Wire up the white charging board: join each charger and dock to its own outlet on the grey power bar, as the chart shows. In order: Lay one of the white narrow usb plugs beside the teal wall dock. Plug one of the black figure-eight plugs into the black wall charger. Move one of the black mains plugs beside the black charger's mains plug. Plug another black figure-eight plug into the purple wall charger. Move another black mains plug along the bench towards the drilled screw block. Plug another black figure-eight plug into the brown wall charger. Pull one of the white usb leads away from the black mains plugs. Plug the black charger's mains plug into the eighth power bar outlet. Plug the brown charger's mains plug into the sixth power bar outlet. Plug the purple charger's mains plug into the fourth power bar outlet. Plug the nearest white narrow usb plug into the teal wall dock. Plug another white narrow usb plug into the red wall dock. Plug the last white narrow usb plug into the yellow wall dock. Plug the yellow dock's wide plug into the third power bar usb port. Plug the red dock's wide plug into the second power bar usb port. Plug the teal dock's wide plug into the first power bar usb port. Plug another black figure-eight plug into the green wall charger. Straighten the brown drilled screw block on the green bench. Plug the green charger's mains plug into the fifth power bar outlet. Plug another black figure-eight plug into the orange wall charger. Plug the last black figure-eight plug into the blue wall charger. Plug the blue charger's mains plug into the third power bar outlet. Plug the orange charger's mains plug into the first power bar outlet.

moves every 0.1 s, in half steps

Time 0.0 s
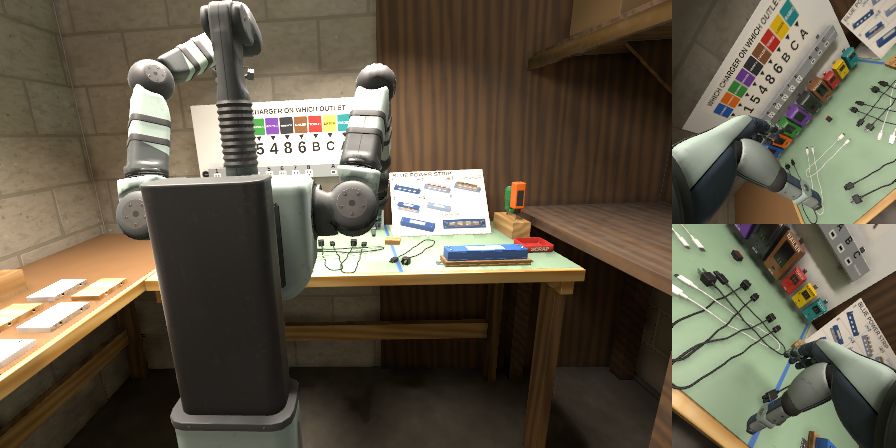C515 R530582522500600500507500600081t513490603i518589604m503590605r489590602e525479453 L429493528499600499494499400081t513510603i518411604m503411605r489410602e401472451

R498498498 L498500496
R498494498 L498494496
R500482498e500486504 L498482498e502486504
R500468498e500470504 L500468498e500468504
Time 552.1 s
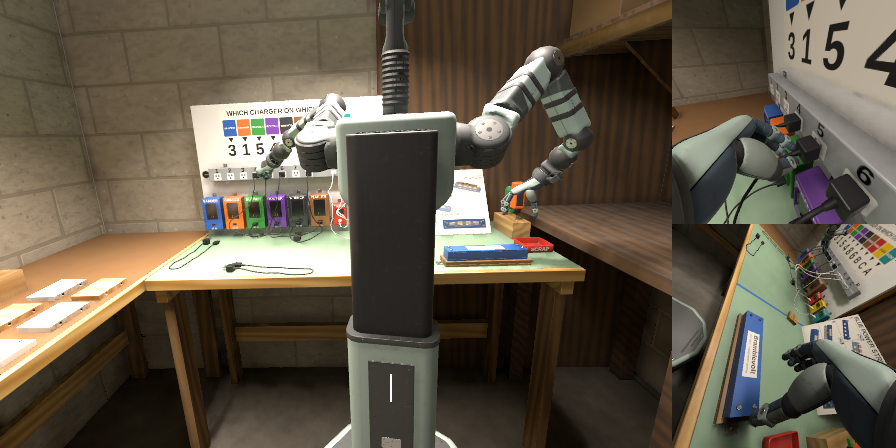C515 R647572514500600500422500562076t513495604i518583605m503584605r490584602e641467492 L425546624502569573600500497003t512467604i519449606m505455605r492466553e501483551

L519500528r500500501
L519500528
L518500525t500501501i500506499m501497501r500500502
Lr500500502
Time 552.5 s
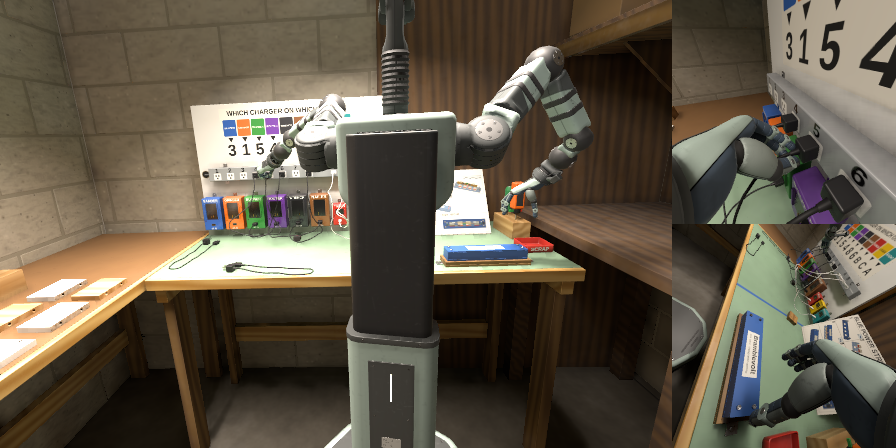C515 R647572514500600500422500562076t513495604i518583605m503584605r490584602e641467492 L426546626502569573600500497004t512468604i519447607m505455605r492466554e501483551

Li501508498
L516502525i501509497m500499500
Li501510497
Li500510497
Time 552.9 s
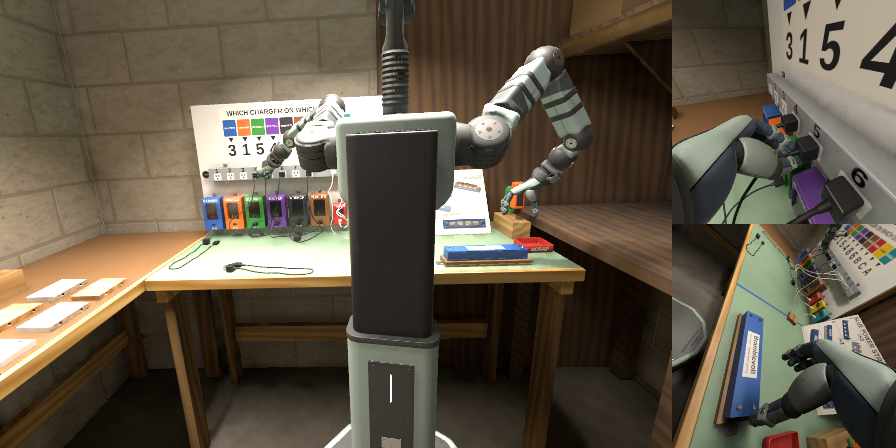C515 R647572514500600500422500562076t513495604i518583605m503584605r490584602e641467492 L425546626502569573600500498006t512469605i519448606m505452605r492466556e500483551

L514500517t500503500i501508497m500497500
L507500504t500507500i502504497m500494500
L504498499t500510500i502500497m500490500
L504496499t500511499i502495497m500489500
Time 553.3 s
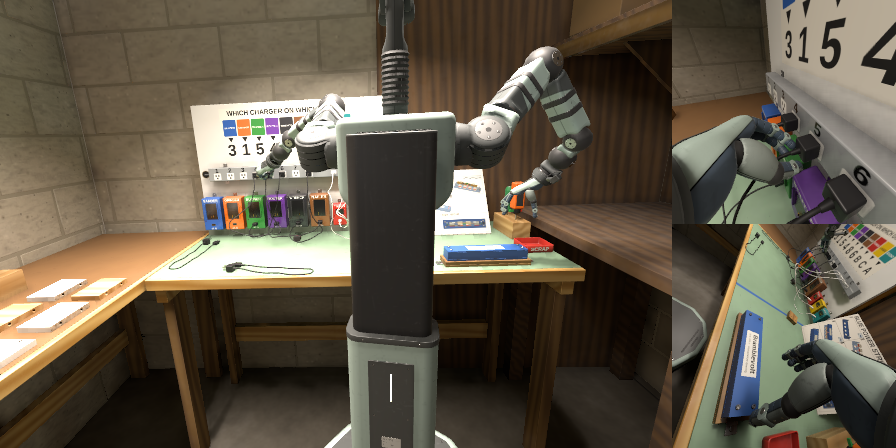C515 R647572515500600500422500562076t513495604i518583605m503584605r490584602e641467491 L425546626503569573600500496017t512476605i521447604m505445605r492466556e500482551

L504488493t500512499i502491498m500488500
L504478481t500509500i502490499
L506470466i501490500
L512468454i498495502
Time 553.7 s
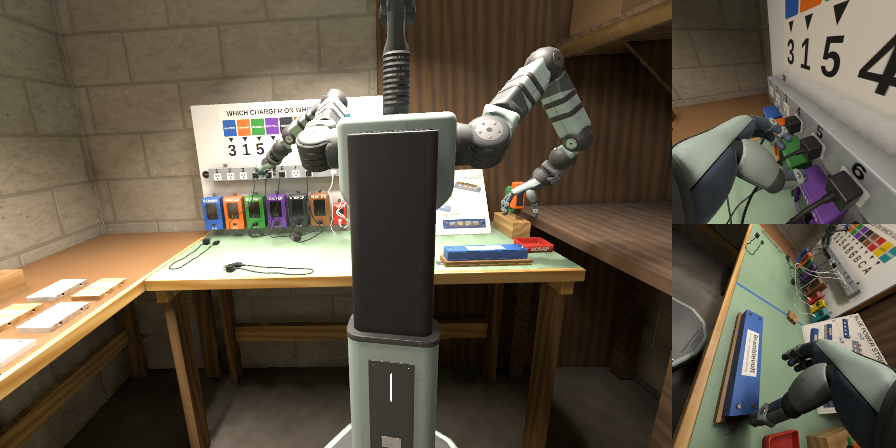C515 R647572515499600500422500563076t513495604i518583605m503584605r490584602e641467491 L427542621504568573600500494038t512486605i523435603m506435605r492466556e501479549

L526470455i497499502
L540480462e548484476
L539488474
hold
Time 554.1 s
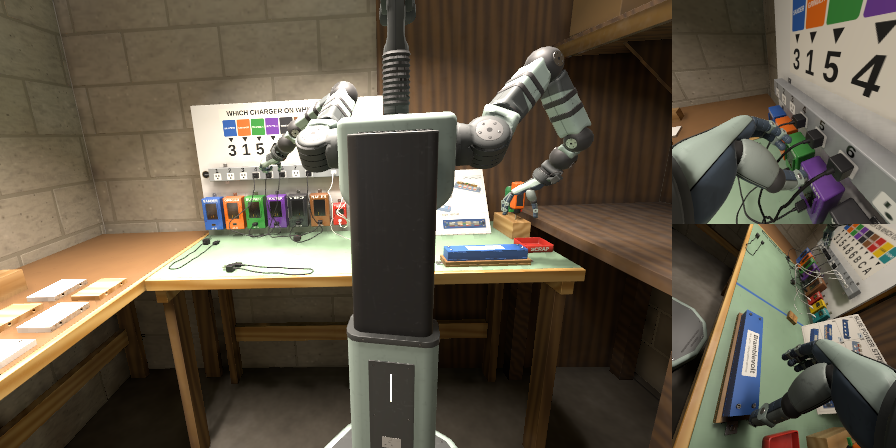C515 R647572515499600500422500562076t513495604i518583605m503584605r490584602e641467491 L434538614504568573600500494039t512486605i520435605m506435605r492466556e510474544

L503500497
hold
hold
hold
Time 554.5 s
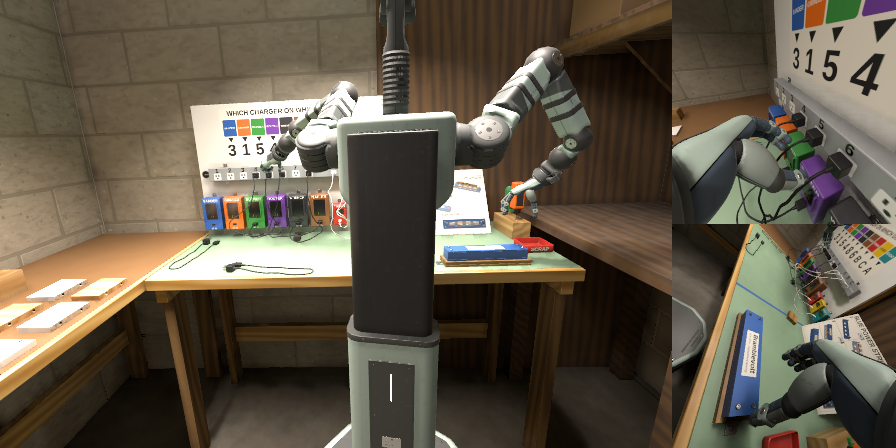C515 R647572515500600500422500562076t513495604i518583605m503584605r490584602e641467491 L434538615504568573600500494039t512486605i520436605m506435605r492466556e510474544

hold
L499496496
hold
hold
hold
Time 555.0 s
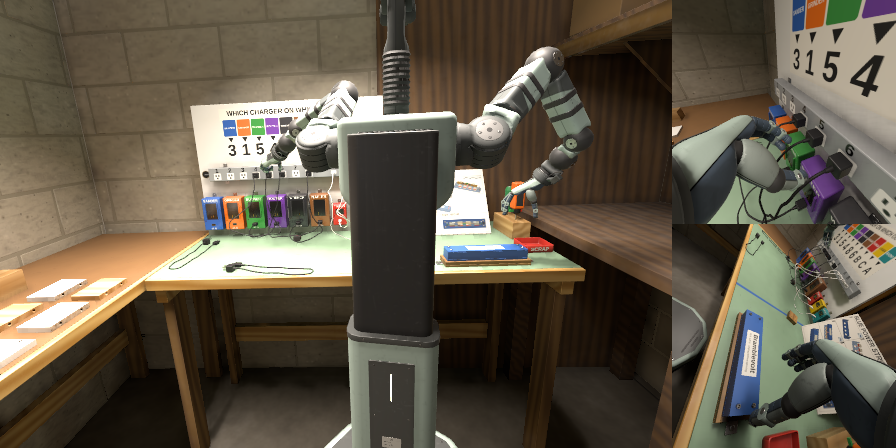C515 R647572515499600500422500562076t513495604i518583605m503584605r490584602e641467491 L434538614504568573600500494039t512486605i520436605m506435605r492466556e510474544

L493502461497506503500t501497500i500502500m500503500
L487506425493514506500t501491499i500503500m500504499r500500499
L482516414488522509500t500498500i500500501m500501500r500501500
L481528426484528512500t500496499i500501500m500502500
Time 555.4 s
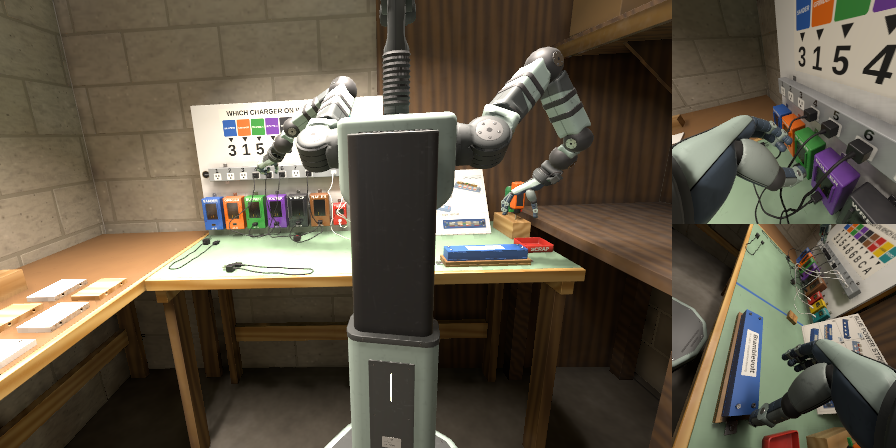C515 R647572515499600500422500562076t513495604i518583605m503584605r490584602e641467491 L433539603507572569599504486031t513481604i520437605m505438605r492466555e508470542

L481538445483532514500t500502500m500500501
L482542457481534517500i500501500e450506516
L483544461481534517500r500499500e447510519
L484542458481532517500
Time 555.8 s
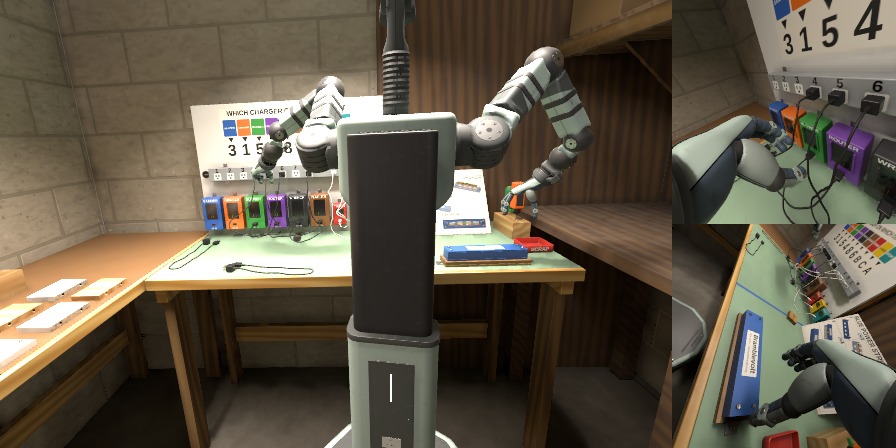C515 R647572515499600500422500562076t513495604i518583605m503584605r490584602e641467491 L430548593513581557592511463032t513483604i520438605m505438606r492467556e498470544

L483542455483532516500
L485544452483534516500
L484544448484534518500
L483544446486534518500
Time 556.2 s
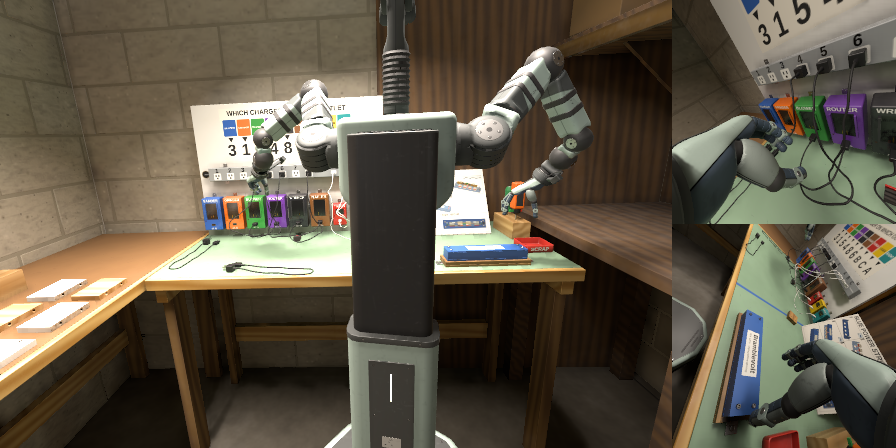C515 R647572515499600500422500562076t513495604i518583605m503584605r490584602e641467491 L427558583514589543579516441032t513483604i520438605m505438606r492466556e484472546

L485546444486532518500
L484546442484532518500
L486544440484534520500
L485546436486534520500
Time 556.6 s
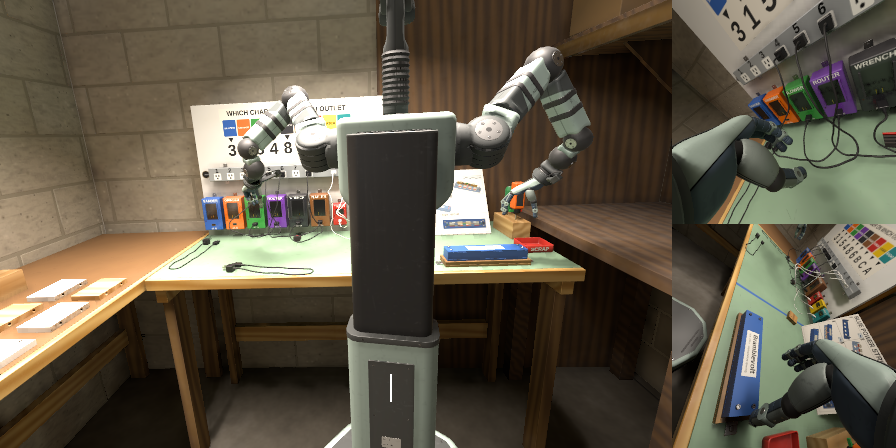C515 R647572515500600500422500562076t513495604i518583605m503584605r490584602e641467491 L424567571510595530561517423032t513483604i520438605m505438606r492466556e468476546

L485546434486534520500e414520475
L485544434486532520500e412508457
L485544436488532521500e417506454
L486542438488534521500e426514454
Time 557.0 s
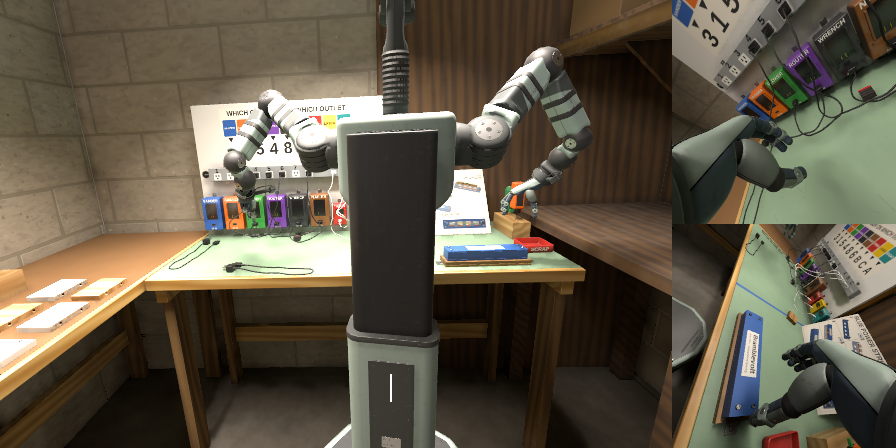C515 R647572515500600500422500562076t513495604i518583605m503584605r490584602e641467491 L420577557502598519539516410032t513483604i520438605m505438606r492466556e449479538

L486540440488534521500e435518458
L487538444488532521500e447522465
L485536444488532521500e453518464
L486532448488532521500e459518466
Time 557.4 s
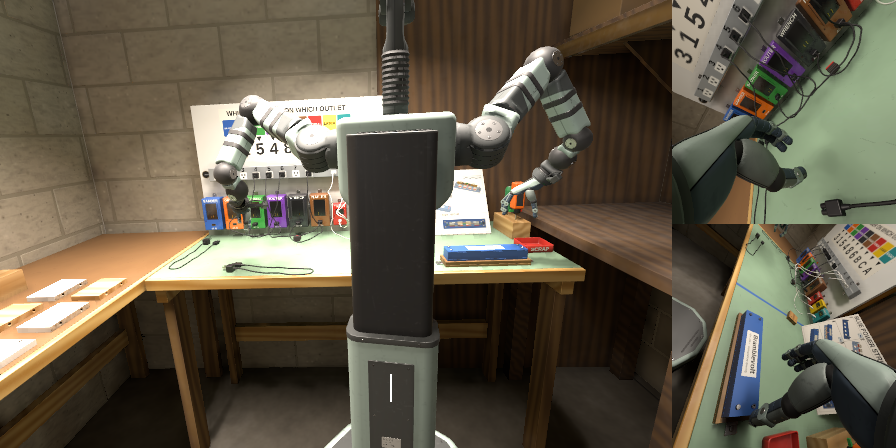C515 R647572515500600500422500562076t513495604i518583605m503584605r490584602e641467492 L417585546491599511515512402032t513483604i520438605m505438606r492466556e437483530

L484528450489532523500e466518469
L483528455489532523500e468518466
L483538455491534523500e466526469
L482548459490532521500
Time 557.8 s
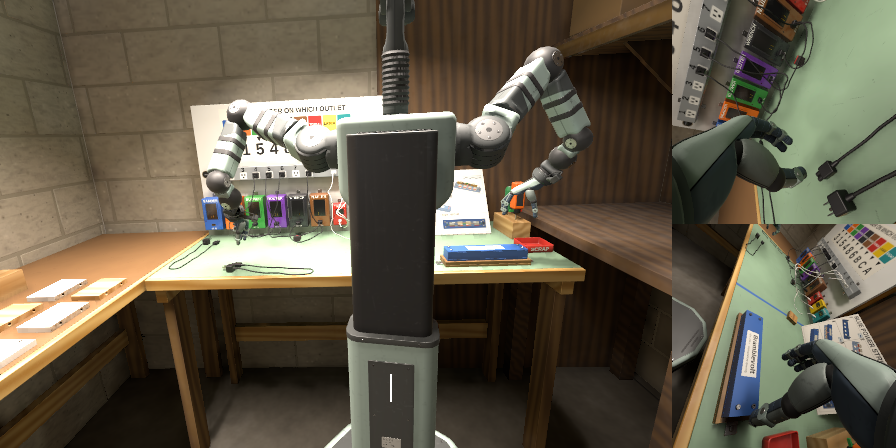C515 R647572515500600500422500562076t513495604i518583605m503584605r490584602e641467492 L413592536478597507490505401032t513483604i520438605m505438606r492466556e430488523

L483558469493522516500
L488560482496514511500
L494540491
L497514495
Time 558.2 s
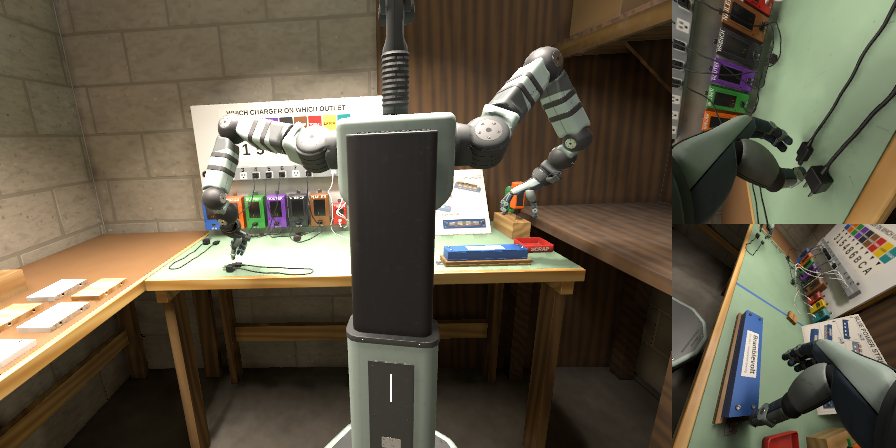C515 R647572515500600500422500562076t513495604i518583605m503584605r490584602e641467491 L410603532470595507478500403032t513483604i520438605m505438606r492466556e424497518

hold
L501498498
L500500502
L499508513500500502500
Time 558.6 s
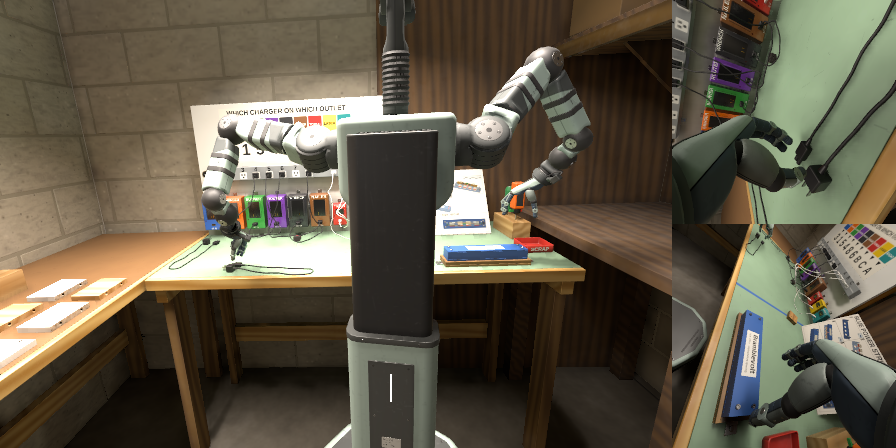C515 R647572515500600500422500562076t513495604i518583605m503584605r490584602e641467492 L410603532470595507478500402032t513483604i520438605m505438606r492466556e424497518

L496516526500502502500
L496522534500502502500
L495522532501502504500
L498526519
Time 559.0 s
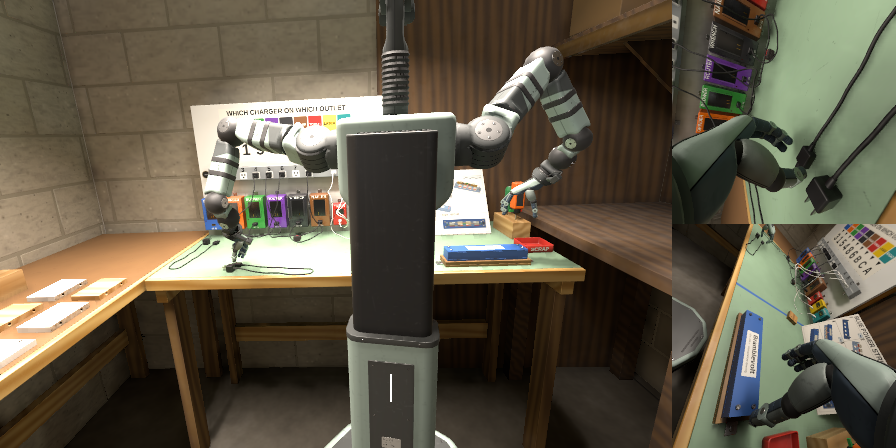C515 R647572515500600500422500562076t513495604i518583605m503584605r490584602e641467492 L409607537469595508477500403032t513483604i520438605m505438606r492466556e423499518

L501530504
L501526494
L498516490
L498508492
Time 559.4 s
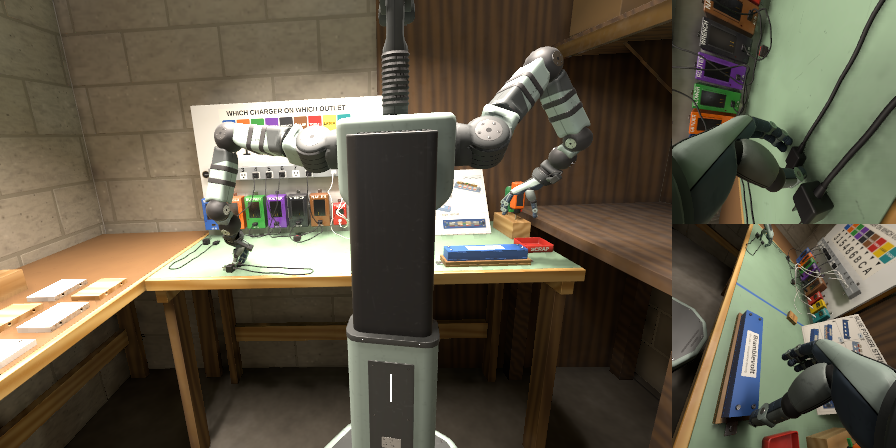C515 R647572515500600500422500562076t513495604i518583605m503584605r490584602e640467491 L409613539468594508476500403032t513483604i520438605m505438606r492466556e421503515

hold
hold
hold
Lt500499500i501502500m500503500
Lt500495500i500505500m500506500
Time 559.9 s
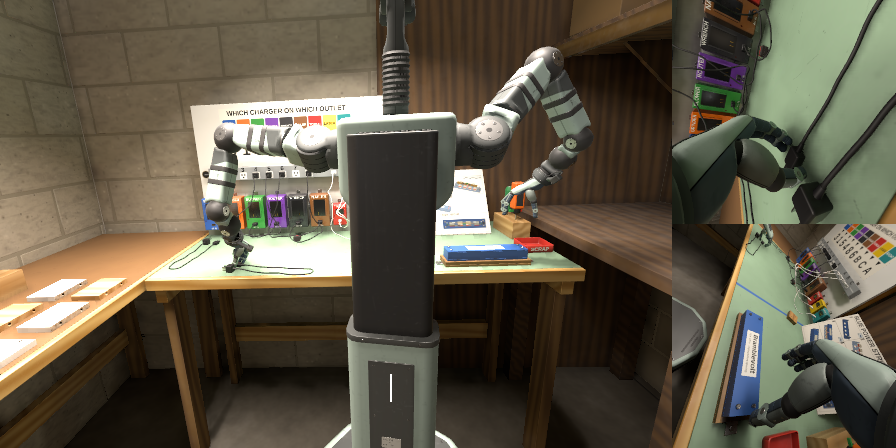C515 R647572515500600500422500562076t513495604i518583605m503584605r490584602e641467492 L409613538468594509476501403032t513483604i520438605m505438606r492466556e421503515

Lt500492500i500509500
Lt500496500i500511500m500506500
Lt500496500i500506499m500506499
Lt500497500i500506499
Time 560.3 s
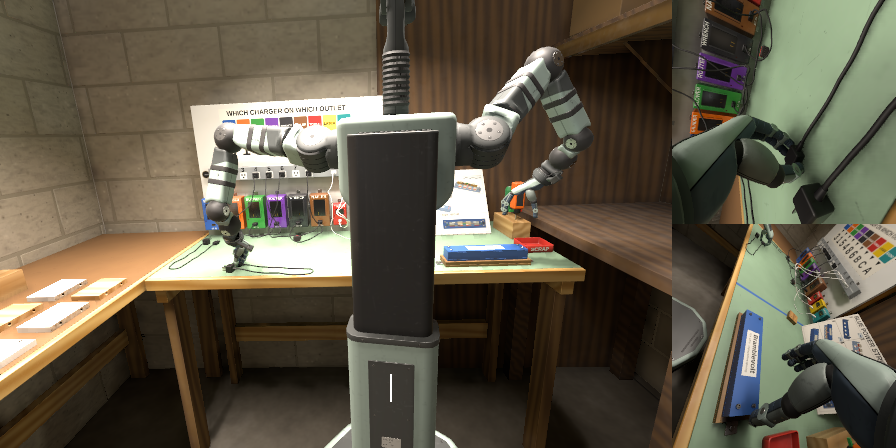C515 R647572515499600500422500562076t513495604i518583605m503584605r490584602e641467492 L409613539468594509476501403021t513477604i520444606m505445606r492466556e421503515

Lt500500499i500502500m500501500
Lt501484495i499509498m499508497r500500499
Lt503470487i498517494m499515493r500500497
Lt505463480i497521491m499520489
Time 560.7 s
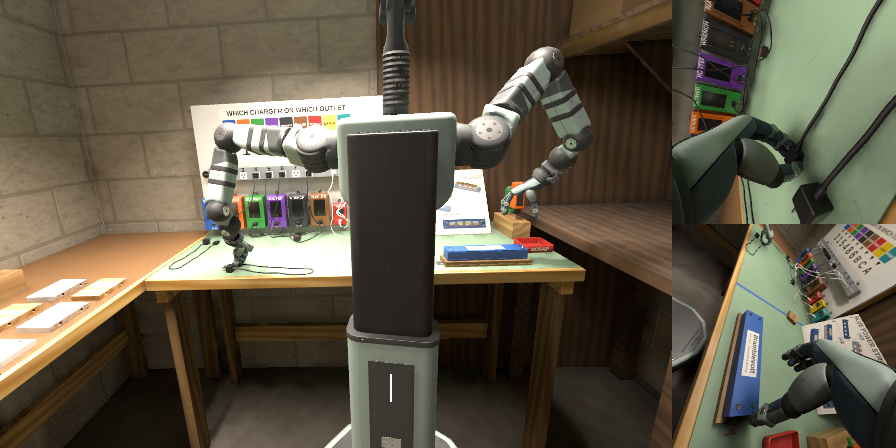C515 R647572515500600500422500562076t513495604i518583605m503584605r490584602e641467492 L409613539468594509476501403017t513475604i519446606m505447606r492466555e421503515

Lt504466482m499519490
Lt504467483r500500498
Lt503468484m501517491r500500498
Lt502470486i503520493m500516492r500500498
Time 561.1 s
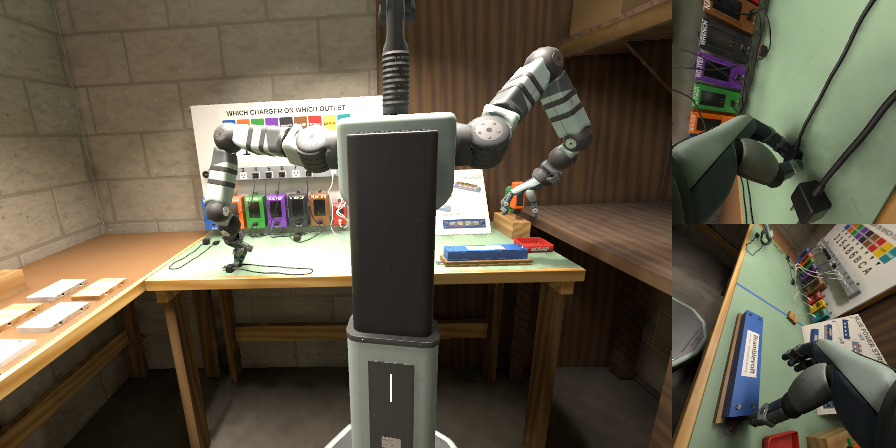C515 R647572515500600500422500562076t513495604i518583605m503584605r490584602e640467492 L409613538468594508476500403014t514474604i514446605m504448605r492466552e421503515

L500498498t501472487i503518493m500514493r500500498
L500490498t500475489i502517494m501513494r500500498
L501480498t499478491i499514495m501512495r500500498
L504462499t498484495i500510497m501508497r500499498
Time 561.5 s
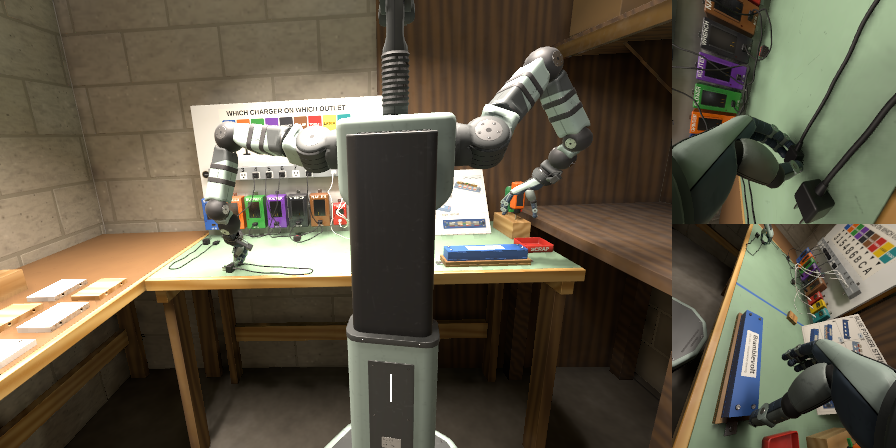C515 R647572515500600500422500562076t513495604i518583605m503584605r490584602e640467492 L409611538468594508476500403015t513475604i519447605m504448605r492466549e422502516

L509446504500504500500t499488496i500507498m501506497r500499498
L522434515500514500500t500489497i500506499e529448528
L537432528500524500500t501490497i499504499m500506498r500499499
L550456540500532500500t501488497i499505499
